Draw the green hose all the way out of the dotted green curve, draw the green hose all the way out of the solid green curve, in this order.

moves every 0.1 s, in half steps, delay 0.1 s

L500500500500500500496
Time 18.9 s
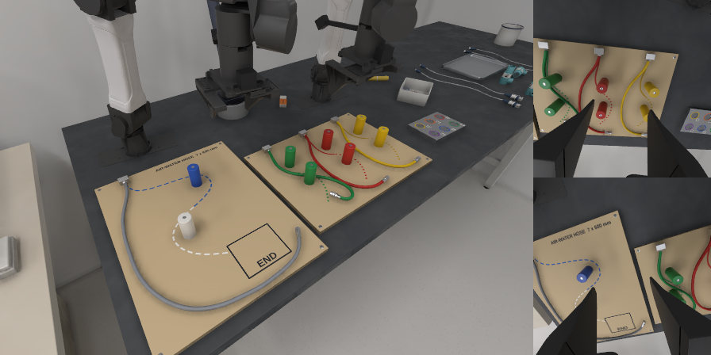C544 R480576381499600501587500550075 L543576406499600501587500549075

R488500493 L500502487498506499500
R469500481 L500506467496516499492
R444500468 L504512444493526499500
R424498458 L504516424490536500495
R413498452 L505520417490540500500
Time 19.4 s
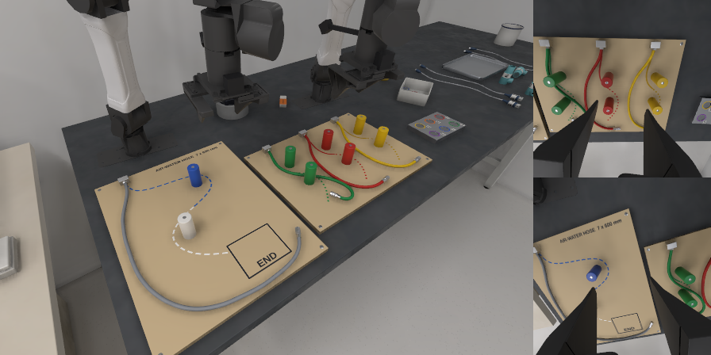C544 R473577376498600502587501550075 L543577399499600498592501538060

R407498447 L503522413490540500494
R407500449 L502524417490540500500
R406500451 L499528418490542500494
R406500451 L498530419492542501500
R407498449 L498534422492540501494
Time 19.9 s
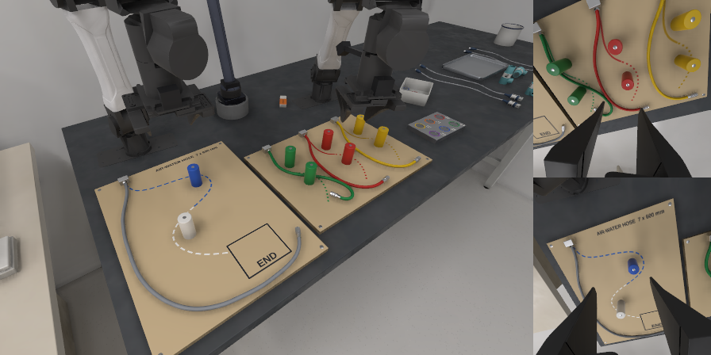C544 R450577363498600501587501550075 L544583380498599489600502505048

R408496452 L500538423490540500500
R408496452 L500542426490542500495
R409498454 L498548429490542500500
R414498457 L498554435492540501497
R427496463 L497552446492534501500
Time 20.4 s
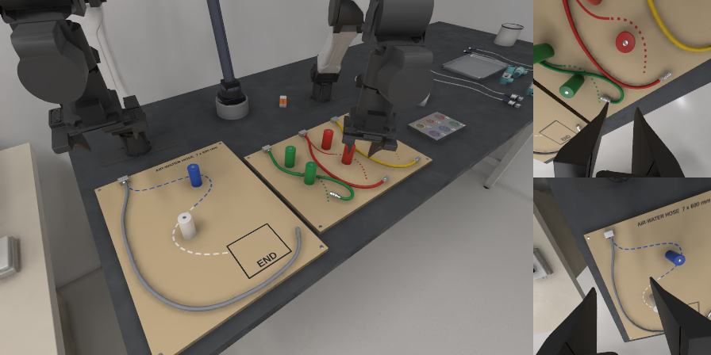C544 R427577351498600501587501550075 L545592362494598482596501471034

R444496468 L494544457494528501500
R465498477 L494530472496520499500
R484500488 L496520486
hold
hold
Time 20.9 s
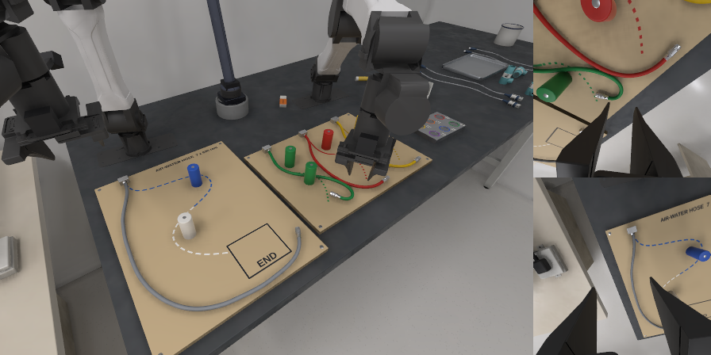C544 R417576345498600501587501550075 L545598354491597478590498456034

L494516501503502502500
L494534498
L494554495504500501500
L494562495504496501500
L494556495
L495544496504498501500
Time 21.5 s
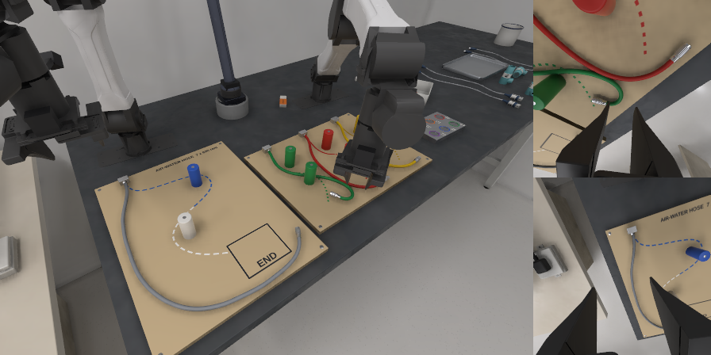C544 R417576345498600501587501550075 L545605353491597479590499457034

L494536498504498501500
L493532499
L496526499
L498524503
L496524505503500500472
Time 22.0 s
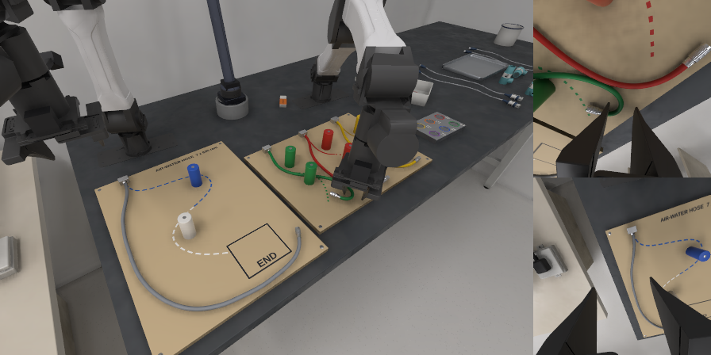C544 R417576345498600501587501550075 L544610352491597479591500458034

L496524505
L496526505
hold
hold
L499520504504500501497
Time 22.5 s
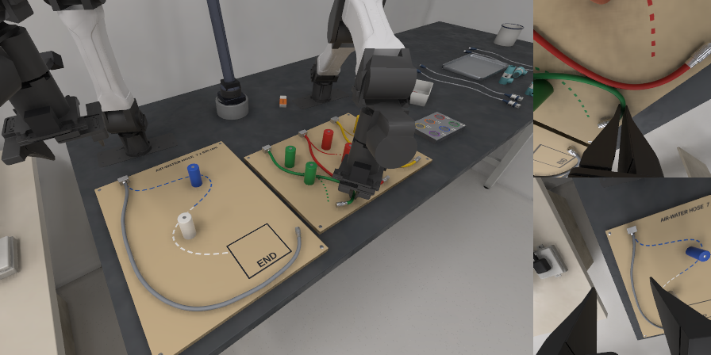C544 R417576345498600501587501550075 L544611352491597478591499458006

L500500500
L499470494500502500500
L494430488496504499507
L487406487491504498500
L473394492487504497500
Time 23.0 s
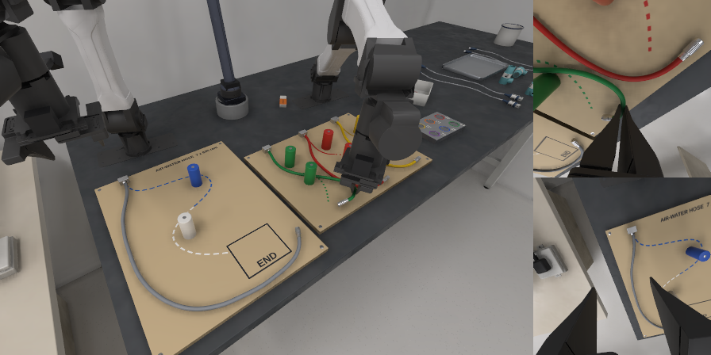C544 R417576345498600501587501550075 L544604351491597478590499457006

L455400495482506496500
L437404493477508497500
L424404483468508498500
L411412470464508500500
L401428460465510503500
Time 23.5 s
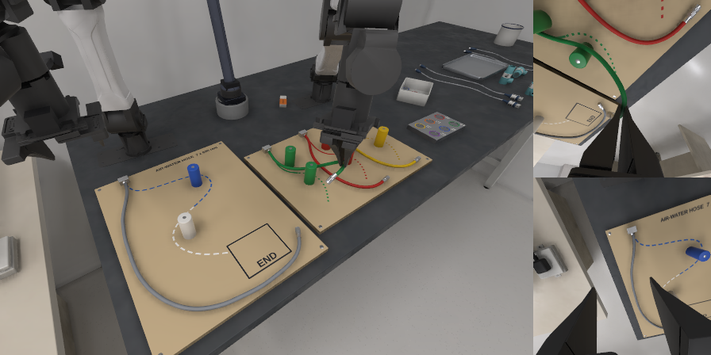C544 R417576345498600501587501550075 L532584349491593465588491453006

L394448457467512507500
L390462449465512508500
L388478457473514512500
L384492472482516514500
L380508487490518515500
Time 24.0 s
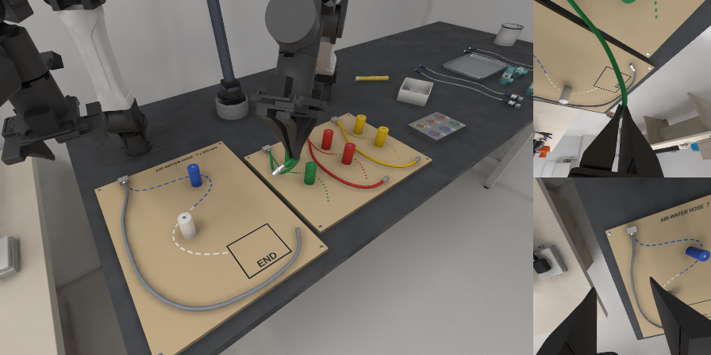C544 R417576345498600501587501550075 L507574341482583447583484447006

L376520501498518519500
L376524514502520520500
L380526522505520519500
L385534526506518518500
L393548525507516513500
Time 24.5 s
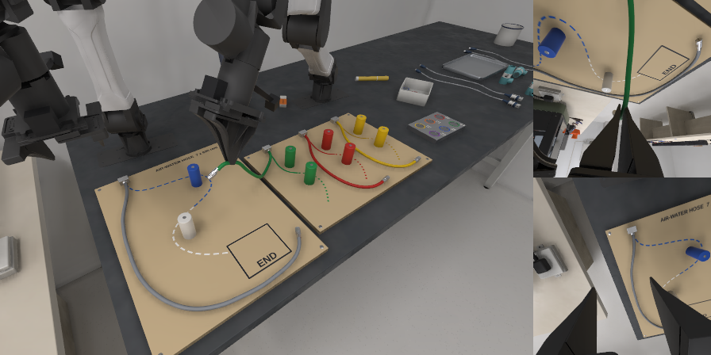C544 R417576345498600501587501550075 L478577343462578449575494434006

L405570519507514508500
L420594511508512503500
L444608496506508499500
L466610485505506497500
L485596480502506494500
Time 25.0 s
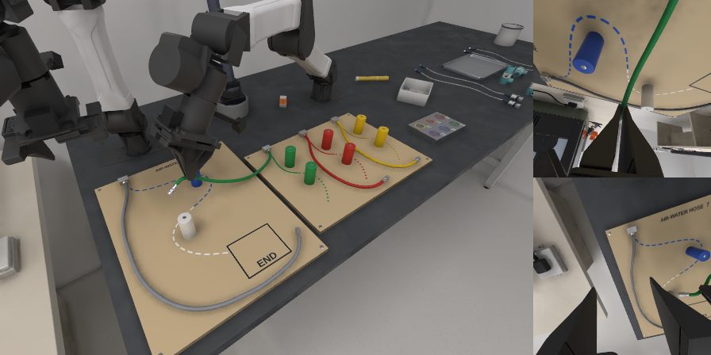C544 R417576345498600501587501550075 L458592346453577457568501427006

L496578479
L502554478498502496500
L508540481
L507534485
L507532488
